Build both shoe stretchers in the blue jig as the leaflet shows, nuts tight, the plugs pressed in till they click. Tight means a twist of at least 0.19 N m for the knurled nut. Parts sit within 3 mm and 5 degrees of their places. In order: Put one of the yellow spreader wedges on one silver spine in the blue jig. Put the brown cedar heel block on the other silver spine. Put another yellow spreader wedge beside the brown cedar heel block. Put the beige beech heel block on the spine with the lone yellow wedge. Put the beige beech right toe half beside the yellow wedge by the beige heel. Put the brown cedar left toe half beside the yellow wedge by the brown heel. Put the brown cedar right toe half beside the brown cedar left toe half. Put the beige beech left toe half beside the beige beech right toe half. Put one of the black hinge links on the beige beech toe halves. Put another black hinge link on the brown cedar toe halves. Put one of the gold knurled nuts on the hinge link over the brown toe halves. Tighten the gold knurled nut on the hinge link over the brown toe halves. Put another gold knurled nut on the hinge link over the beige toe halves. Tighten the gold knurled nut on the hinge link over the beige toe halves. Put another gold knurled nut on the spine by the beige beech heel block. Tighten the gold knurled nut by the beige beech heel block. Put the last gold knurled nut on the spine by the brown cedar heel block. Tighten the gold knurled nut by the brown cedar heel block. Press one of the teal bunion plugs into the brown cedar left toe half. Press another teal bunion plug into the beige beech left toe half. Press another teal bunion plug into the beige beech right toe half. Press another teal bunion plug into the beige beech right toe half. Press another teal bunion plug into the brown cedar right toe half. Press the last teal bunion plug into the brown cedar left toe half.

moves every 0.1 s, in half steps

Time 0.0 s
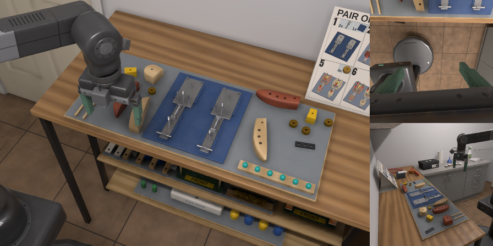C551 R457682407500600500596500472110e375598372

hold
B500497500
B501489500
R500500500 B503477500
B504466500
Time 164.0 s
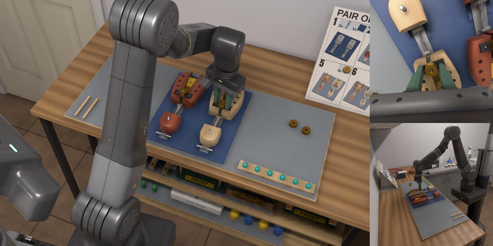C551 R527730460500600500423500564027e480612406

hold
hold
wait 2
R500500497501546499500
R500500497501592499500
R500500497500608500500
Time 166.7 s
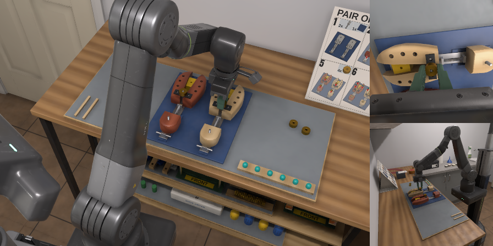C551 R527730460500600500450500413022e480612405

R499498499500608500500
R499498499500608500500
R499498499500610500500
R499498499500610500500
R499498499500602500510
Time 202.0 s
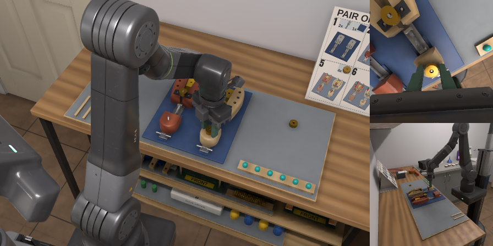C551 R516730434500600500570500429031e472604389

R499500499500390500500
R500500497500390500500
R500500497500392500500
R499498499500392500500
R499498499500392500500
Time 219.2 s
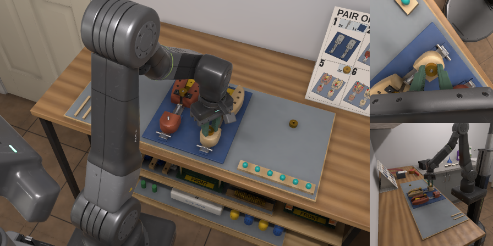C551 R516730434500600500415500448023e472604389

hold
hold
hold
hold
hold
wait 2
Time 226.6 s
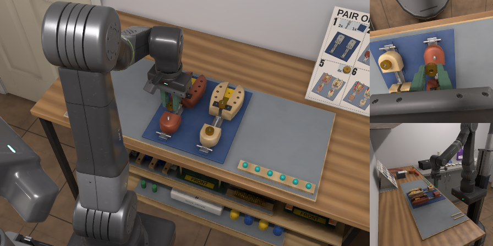C551 R487717446501600500409501542022e459600380

R482504500500486500500
hold
hold
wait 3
R501500499
R503502500
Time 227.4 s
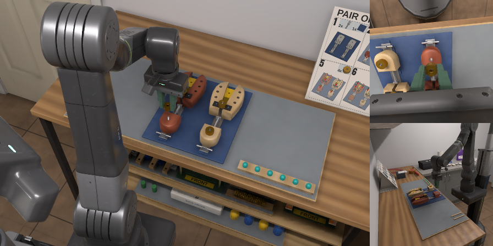C551 R486718446501600500408501539022e458600380

hold
hold
hold
R499510499
R497524497501498501500
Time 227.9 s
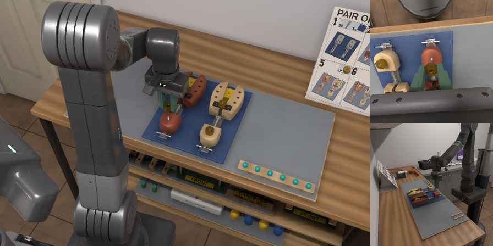C551 R486719446501600500408501539022e458601381

R499530499
R500528497
R499524499
R500518500
R500512500
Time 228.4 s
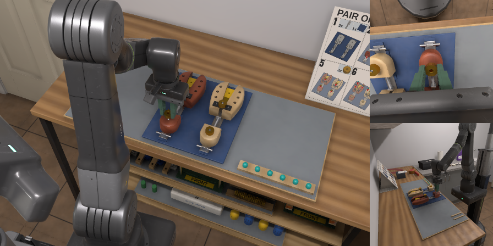C551 R486726446500600501407500538022e459602387

R500508497
R500508497
R500508497
R500508500
R500508500
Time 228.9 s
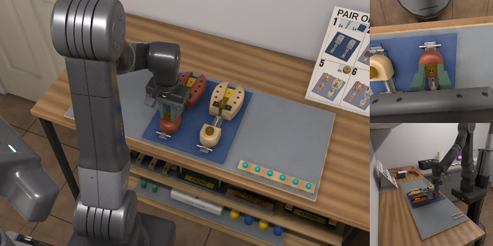C551 R486729446500600501407500538022e460602389

hold
hold
R499502499500548500500
R499502499500594500500
R499502499500608500500
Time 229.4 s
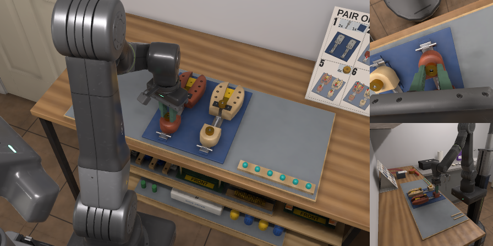C551 R486729446500600501426500567022e460603389

R499502499500610500500
R499502499500610500500
R499502499500610500500
R499502499500610500500
R499502499501610501500
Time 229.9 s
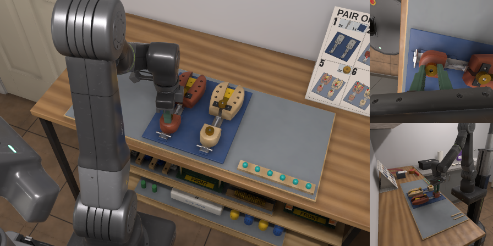C551 R486729446501600500521500598022e460603389

R499502499501610501500
R499502499500610500500
R499502499500610500500
R499502499500610500500
R499502499500610500500
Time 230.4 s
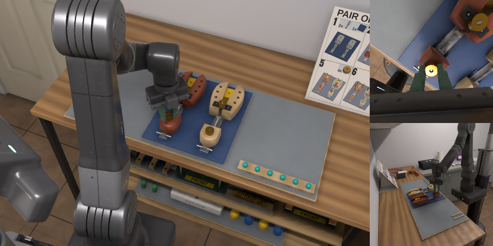C551 R486729446501600500595499531022e460603389

R499500499501610501500
R500500500501610501500
R500500500500610500500
R500500500500610500500
R499500499500608500500
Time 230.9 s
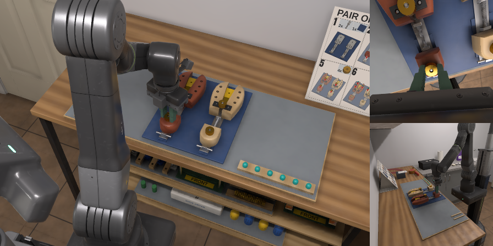C551 R486730446500600500574500433022e460603389

R499500499500608500500
R499500499500610500500
R500500500500610500500
R501500499500608500500
R501500499500608500500
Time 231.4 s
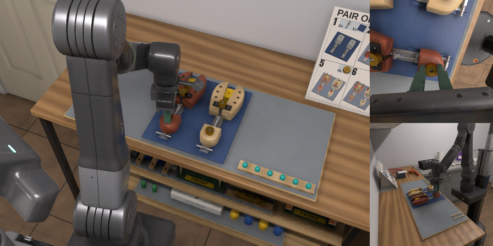C551 R486730446500600500479500402022e460603390

R499500499500610500500
R499500499500610500500
R499500499500608500500
R501500499500608500500
R501500499500602500510
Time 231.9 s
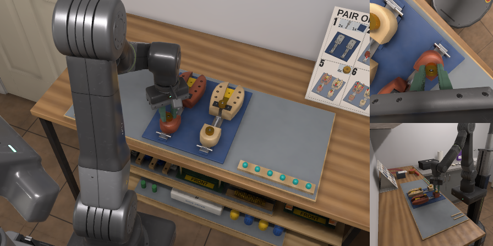C551 R486730446499600500405499469022e460603389

R500500497500562500508
R499500499500520500500
hold
R500500500500492500500
R501500499500454500500
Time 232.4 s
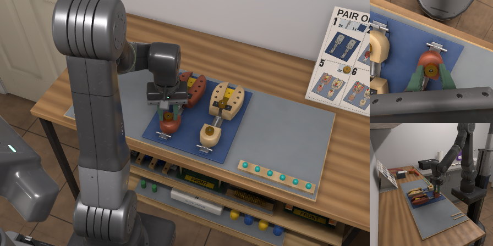C551 R486730446499600500400499494030e460603390

R501500499500412500500
R499498499501394499500
R499498499500392500500
R499500499500392500500
R500500500500392500500
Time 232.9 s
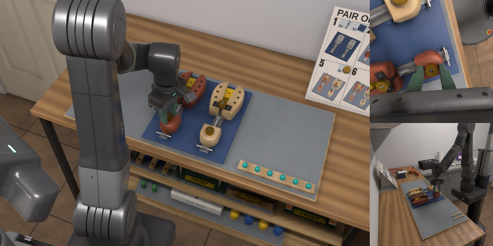C551 R486730446500600500447500416030e460603390

R501498499500390500500
R500498497500390500500
R499500499500392500500
R500500500500392500500
R500500500500390500500
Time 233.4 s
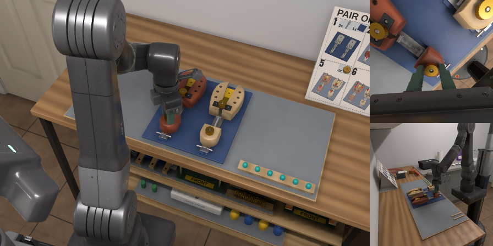C551 R486730446500600500547500411030e460603390

R500500497500390500500
R500498497500392500500
R500498500500392500500
R500500500500392500500
R499500499500392500500
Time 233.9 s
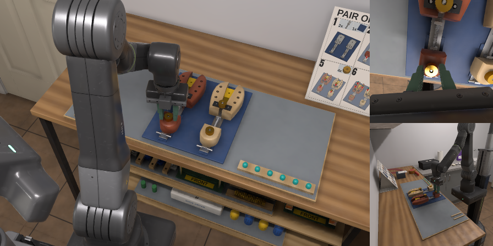C551 R486730446500600500600500496030e460603390

R500500497500390500500
R500498497500390500500
R500498500500392500500
R500500500500392500500
R500500500500390500500
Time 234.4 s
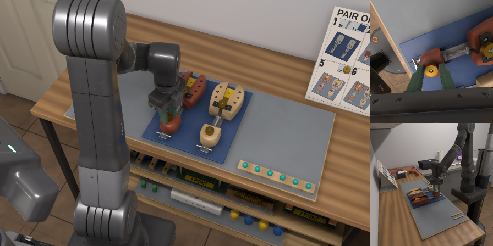C551 R486730446500600500553500585030e460603390

R500500497501390499500
R500500497501392499500
R499498499500392500500
R500498500500392500500
R500500500500392500500
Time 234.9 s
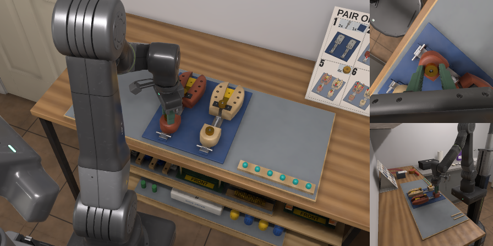C551 R486730446500600500454500589030e460603389

R499500499500390500500
R499498499500398500500
R501498499500438500500
R501500499500478500500
hold
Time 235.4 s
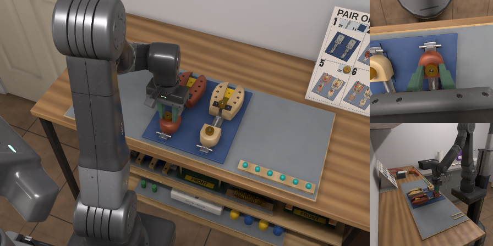C551 R486730446500600500407500537030e460603390

R499500499500502500470
hold
hold
hold
hold
hold
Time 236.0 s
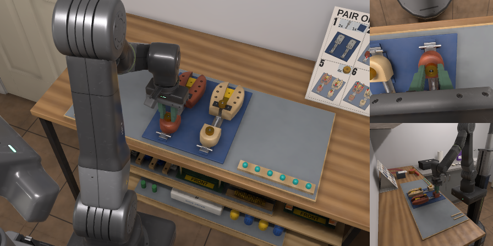C551 R486730446500600500407500538024e460603390

R500498500500546500500
R500498500500592500500
R500498500500608500500
R501498499500608500500
R501498499501608499500
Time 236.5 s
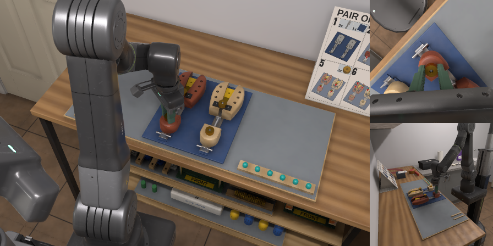C551 R486730446500600500459500591024e460603390

R499498499500608500500
R499498499500610500500
R499498499500610500500
R500498497500608500500
R500498497500608500500
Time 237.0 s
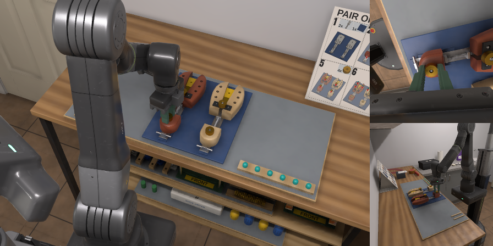C551 R486730446500600500559500581024e460603390

R500498497500610500500
R499498499500610500500
R499498499500608500500
R500498497500608500500
R501498499500608500500
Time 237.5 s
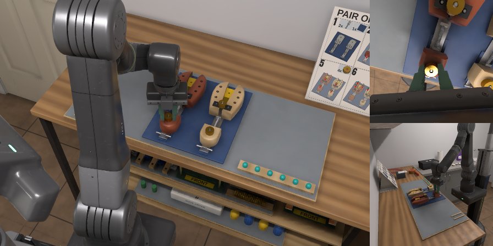C551 R486730446500600500599500490024e460603390

R500498497500608500500
R499498499500610500500
R499498499500610500500
R499498499500608500500
R500498500500608500500
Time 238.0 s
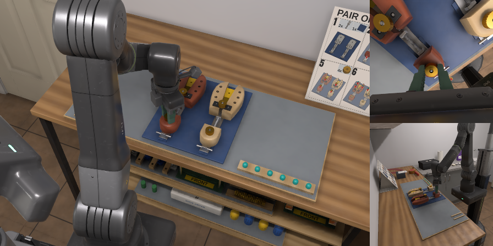C551 R486730446500600500541500409024e460603390

R500498500500610500500
R500498500500610500500
R499498499500608500500
R499498499500608500500
R499498499500608500500
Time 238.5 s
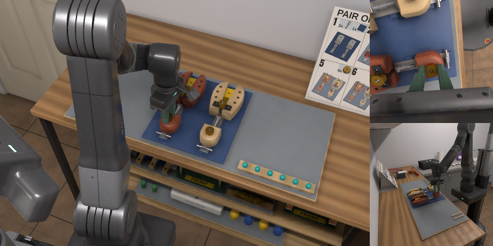C551 R486730446500600500442500419024e460603390

R500498500500610500500
R500498500500610500500
R500498500500600500510
R499498499500562500507
R499498499500522500500
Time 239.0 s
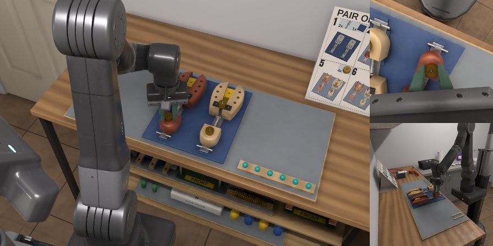C551 R486730446500600500400500495024e460603390

hold
R500498497500492500500
R501498499500452500500
R501500499500412500500
R499500499500394500500
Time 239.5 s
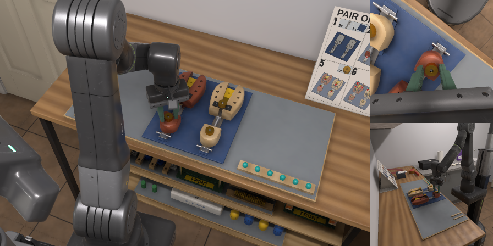C551 R486730446500600500408500462031e460603390

R499500499500392500500
R500500497500392500500
R501500499500390500500
R500498500500390500500
R499498499500392500500
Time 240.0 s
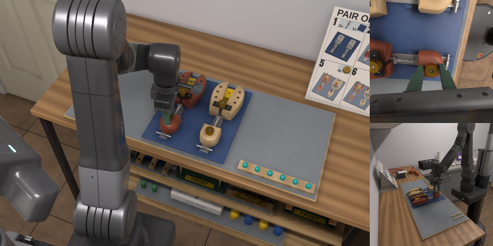C551 R486730446500600500487500401031e460603390

R499498499500392500500
R501500499500392500500
R501500499500390500500
R499500499500390500500
R499498499500392500500
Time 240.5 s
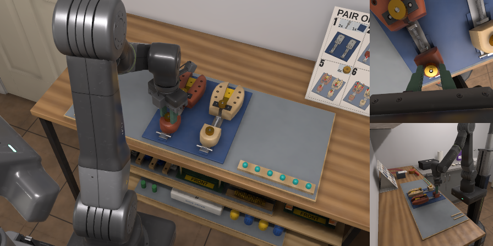C551 R486730446500600500579500439031e460603390

R500498500500392500500
R501500499500392500500
R500500497500390500500
R499500499500390500500
R499500499500392500500
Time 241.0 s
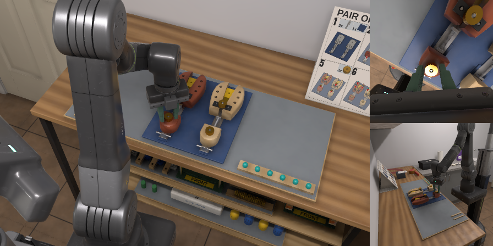C551 R486730446500600500592500538031e460603390

R500500500501392499500
R501498499501392499500
R500498497500390500500
R499500499500390500500
R500500500500392500500
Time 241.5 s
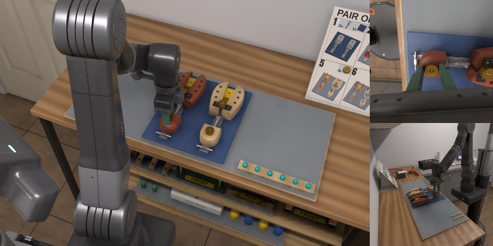C551 R486730446500600500513500599031e460603390

R500498500500392500500
R500498500500392500500
R500500497500390500500
R500500497500390500500
R499500499500400500500
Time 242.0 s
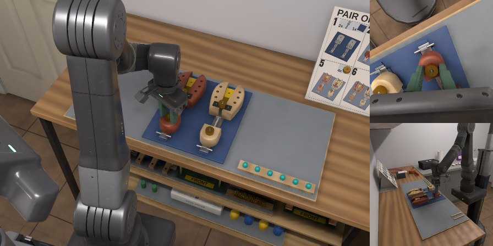C551 R486730446500600500421500561031e460603390

R500498500500438500500
hold
hold
R499500499501500501469
hold
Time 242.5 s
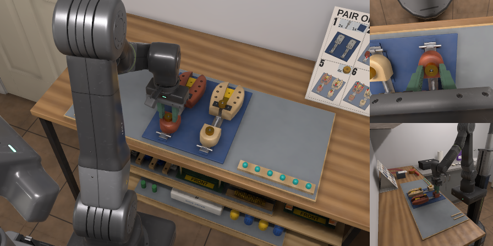C551 R486730446500600500407500537031e460603390

hold
hold
hold
hold
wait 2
R500500497500546500500
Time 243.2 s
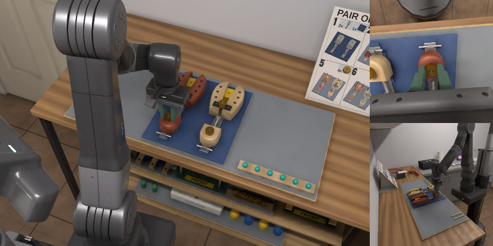C551 R486730446499600500409499541022e460603390

R500500497500592500500
R500500497499608499500
R500500497499610499500
R500500497500610500500
R500498497500608500500
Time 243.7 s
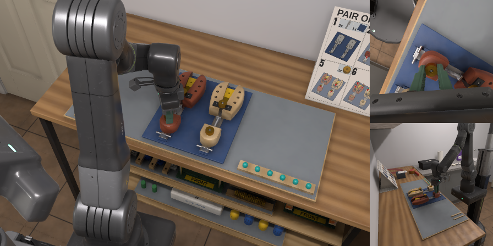C551 R486730446500600500489500599022e460603390

R500498497500608500500
R499498499500608500500
R499498499500610500500
R500498500500610500500
R500498500500608500500
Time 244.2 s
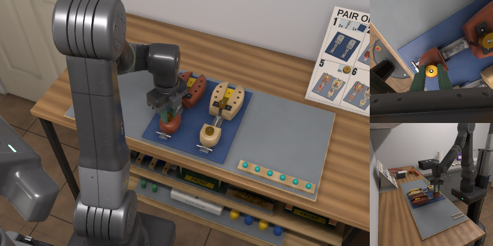C551 R486730446500600500581500559022e460603390

R500498500500608500500
R500498500500610500500
R500498500500610500500
R499498499500608500500
R500498497500608500500
